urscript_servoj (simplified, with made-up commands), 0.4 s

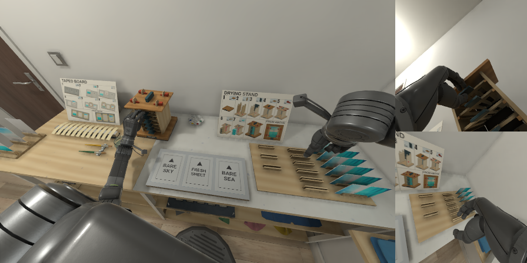R joints 114 45 -106 121 -110 94 -72, 438 -205 323, 0 0 -100, 83 -56 0, 34, tips 15 22 125, 23 71 125, 6 71 126, -10 40 66, -21 39 60. L joints 2 23 30 69 -13 52 29, 476 542 204, 98 18 0, -3 15 -99, 13, tips 15 -33 124, 24 -61 126, 6 -61 125, -10 -40 66, -22 -39 60. Torso joints 394. Base. Head 23 46. Camera 66 33 667, 64 27 -72, 39 -92 0
right: servoj([1.9904, 0.7910, -1.8424, 2.1202, -1.9213, 1.6443, -1.2611])
right: rq_move(165)
right: set_thumb([0.015, 0.022, 0.125])
right: set_index([0.023, 0.071, 0.125])
right: set_middle([0.006, 0.071, 0.126])
right: set_ring([-0.010, 0.040, 0.066])
right: set_little([-0.021, 0.039, 0.060])
left: servoj([0.0341, 0.3989, 0.5251, 1.2114, -0.2268, 0.9069, 0.5132])
left: rq_move(220)
left: set_thumb([0.015, -0.033, 0.124])
left: set_index([0.024, -0.061, 0.126])
left: set_middle([0.006, -0.061, 0.125])
left: set_ring([-0.010, -0.040, 0.066])
left: set_little([-0.022, -0.039, 0.060])
set_torso([0.394])
set_base([0.000, 0.000, 0.0000])
set_head([0.4020, 0.7997])

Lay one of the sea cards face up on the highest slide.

right: rq_move(164)
right: set_middle([0.006, 0.072, 0.126])
right: set_ring([-0.010, 0.040, 0.065])
left: servoj([-0.0781, 0.3692, 0.5656, 1.3282, -0.2070, 0.8963, 0.5255])
left: rq_move(221)
left: set_thumb([0.015, -0.032, 0.124])
left: set_index([0.023, -0.061, 0.126])
left: set_little([-0.021, -0.039, 0.060])
set_base([0.000, 0.000, 0.0003])
